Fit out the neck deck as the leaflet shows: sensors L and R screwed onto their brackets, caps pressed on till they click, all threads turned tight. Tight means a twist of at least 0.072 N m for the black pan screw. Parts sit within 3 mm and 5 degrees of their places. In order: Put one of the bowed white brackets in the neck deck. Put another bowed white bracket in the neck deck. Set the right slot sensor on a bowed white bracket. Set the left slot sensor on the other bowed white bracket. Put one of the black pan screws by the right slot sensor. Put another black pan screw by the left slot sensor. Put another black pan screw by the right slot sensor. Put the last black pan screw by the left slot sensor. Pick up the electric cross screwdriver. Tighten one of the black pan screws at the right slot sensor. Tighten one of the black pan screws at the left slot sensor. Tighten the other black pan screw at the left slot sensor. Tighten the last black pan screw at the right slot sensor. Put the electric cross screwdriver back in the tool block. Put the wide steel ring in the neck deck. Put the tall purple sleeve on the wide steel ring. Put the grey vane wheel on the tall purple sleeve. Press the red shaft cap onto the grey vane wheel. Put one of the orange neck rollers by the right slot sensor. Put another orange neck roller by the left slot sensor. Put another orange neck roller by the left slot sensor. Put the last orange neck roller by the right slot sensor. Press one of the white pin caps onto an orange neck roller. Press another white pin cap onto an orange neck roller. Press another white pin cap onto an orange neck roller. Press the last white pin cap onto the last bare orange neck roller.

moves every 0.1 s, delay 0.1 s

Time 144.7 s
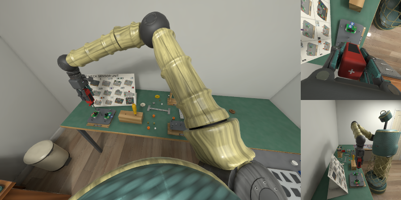C544 R387611381501600499487499401042e502516367 E476544

R483513501
R489519501
R494521501
R499514500
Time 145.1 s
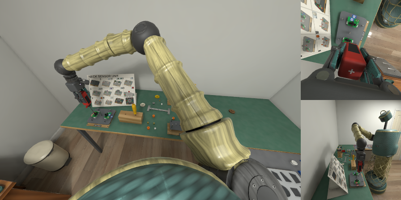C544 R379618382501600500487500401042e493523367 E476544

R501507499
R501503499
R500502500
hold
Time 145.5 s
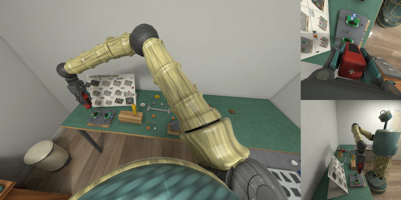C544 R379622382500600500487500401042e491525368 E476544

R500499500
R500499499
hold
hold
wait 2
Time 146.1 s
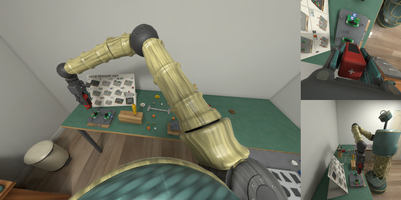C544 R379622382501600500487500401042e491525368 E476544

R500500500
R500503500
R500506499
R500506499
R501506499
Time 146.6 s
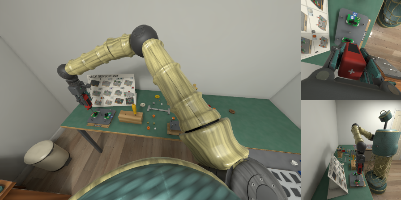C544 R379623382500600500487500401042e491525368 E476544

R501507500
R501508500
hold
R500508500
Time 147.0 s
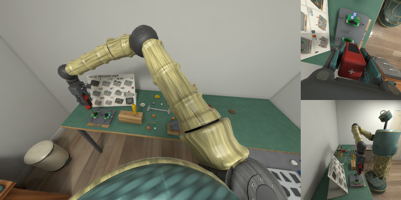C544 R379624382500600500487500401042e491526368 E476544

hold
hold
R501509500
hold
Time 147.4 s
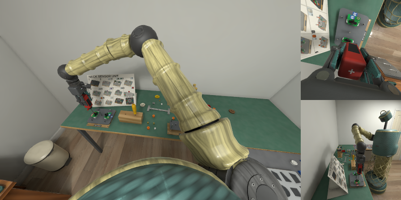C544 R378624382500600500487500401042e490526368 E476544

hold
hold
hold
hold
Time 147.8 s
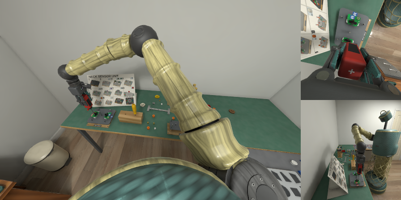C544 R378624382500600500487500401042e491526368 E476544

hold
hold
hold
R500509500
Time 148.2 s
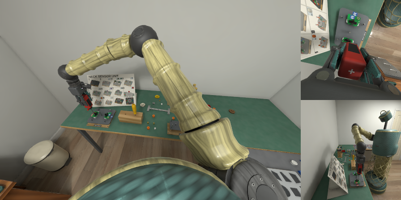C544 R378624382500600500487500401042e491526368 E476544

hold
hold
hold
hold
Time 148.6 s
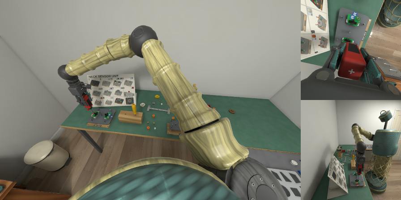C544 R378624382500600500487500401042e490526368 E476544

hold
R501508500
R501509500
hold
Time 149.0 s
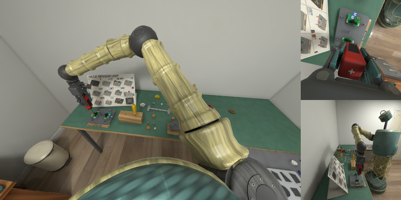C544 R378624382500600500489500401042e490526368 E476544

hold
hold
hold
hold
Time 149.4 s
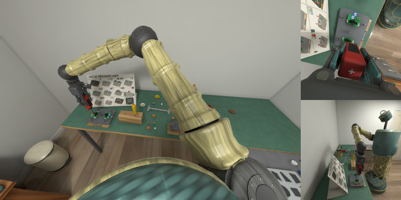C544 R378624382500600500489500401042e490526368 E476544

hold
hold
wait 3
R500501500
R501493501
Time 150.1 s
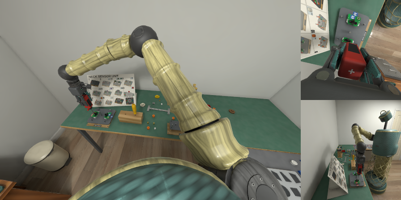C544 R378624382500600500489500401042e490526368 E476544

R501482504
R502472508500501499500
R502471513e503493498
R502489513
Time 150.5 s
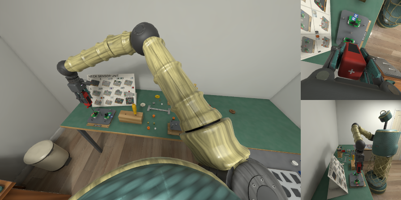C544 R379618384500600499488500401042e492524367 E476544

R501508514
R500511511
R501509503
R501505499
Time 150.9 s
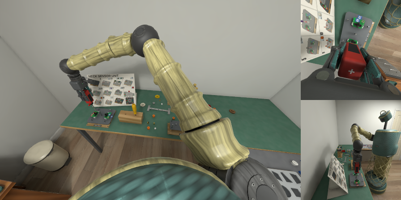C544 R380620389501600499488500401042e492525368 E476544

R500503499
R500503500
R500501500
hold
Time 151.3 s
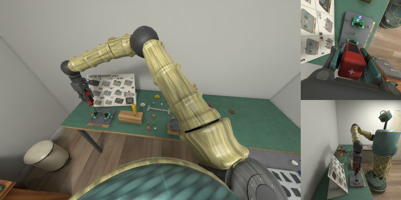C544 R380622389501600500488500401042e492526368 E476544

hold
hold
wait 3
R500500500
R500503500
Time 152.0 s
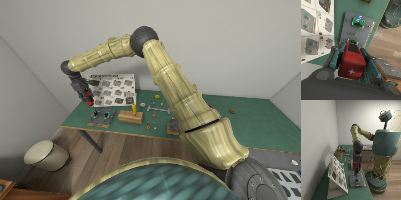C544 R380622389501600500488500401042e491526368 E476544

R500505499
R500506499
R501506500
R501507500
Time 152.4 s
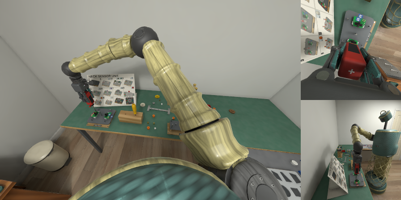C544 R379623389500600500488500401042e491527369 E476544

R500508500
hold
R500509499
hold
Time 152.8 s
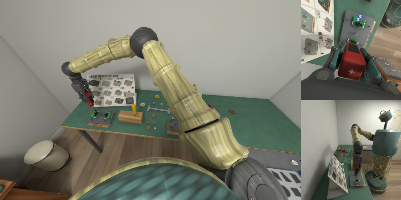C544 R379623389500600500488500401042e491527369 E476544

hold
hold
hold
hold
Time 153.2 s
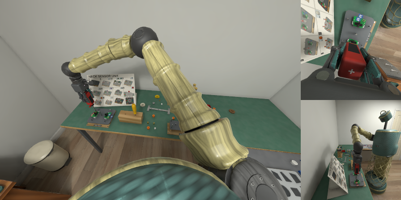C544 R379623389500600500488500401042e491527369 E476544

R501509500
hold
hold
hold
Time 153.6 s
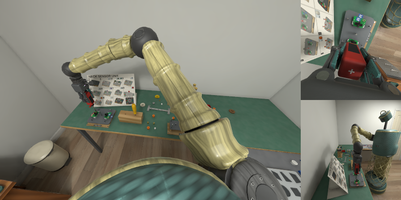C544 R379624389500600500488500401042e491527369 E476544

hold
hold
hold
R501509500
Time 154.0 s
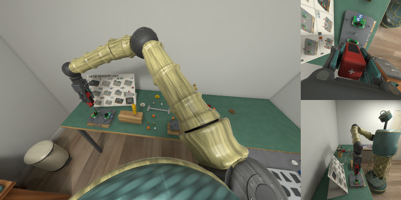C544 R379624389500600500488500401042e491527369 E476544

hold
hold
hold
R500509500
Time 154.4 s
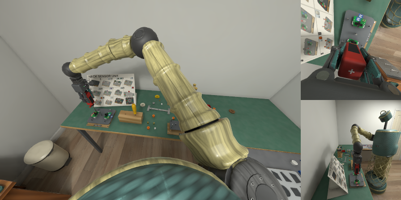C544 R379624389500600500488500401042e491527369 E476544

hold
hold
hold
R501509500
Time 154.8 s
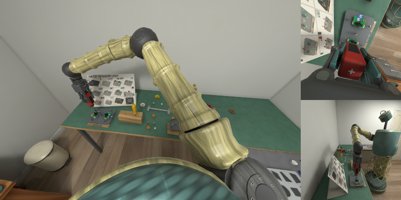C544 R379624389500600500489500401042e491528369 E476544

hold
hold
hold
hold
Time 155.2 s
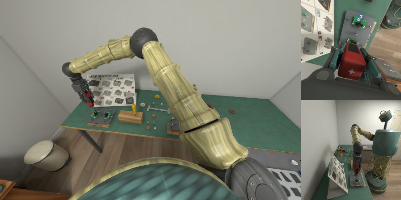C544 R379624389500600500489500401042e491528369 E476544

hold
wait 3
R500499500
R501487500
R506470499
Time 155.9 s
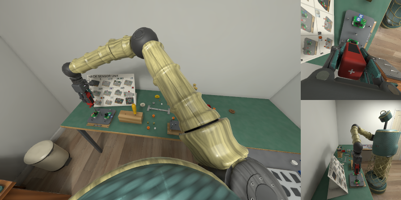C544 R379624389500600500489500401042e491527369 E476544

R514453498e517474497
R529455495e528472501
R539483494e537480506
R539500497
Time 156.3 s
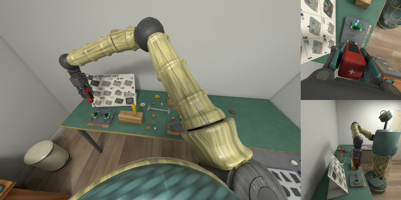C544 R385611389500600500488501401042e498519369 E476544

R534504498
R527507496
R519513495
R511519498e507507506
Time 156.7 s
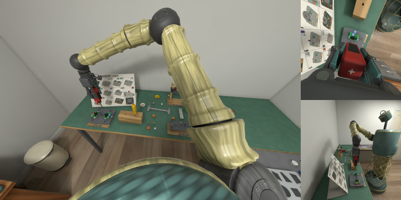C544 R400612387500600500488500401042e511514370 E476544

R505520500
R502515500
R501508499
R500503498
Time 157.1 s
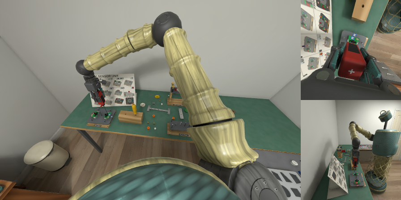C544 R403620386501600500488500401042e513517372 E476544

R500502499
hold
hold
hold
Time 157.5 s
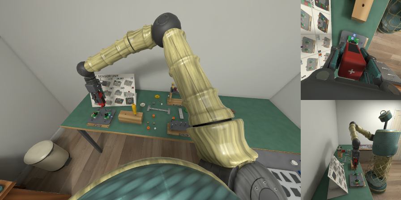C544 R403622386501600500488500401042e513517372 E476544

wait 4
R500500499
R500503499
R500506499
R500506499
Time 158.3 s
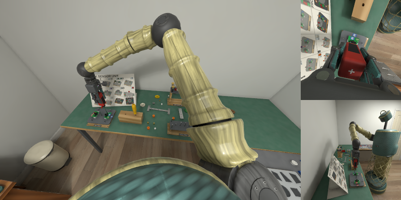C544 R403623386501600500488500401042e512517373 E476544

R501506499
R501507500
R500507500
R500508500
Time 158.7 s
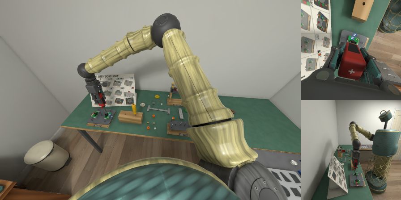C544 R403624386500600501488501401042e512518373 E476544

hold
R501509500
hold
R501508500
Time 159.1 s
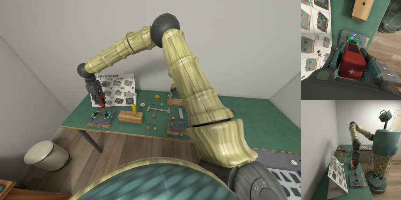C544 R403624387500600501488501401042e512518373 E476544

hold
hold
R501509500
hold
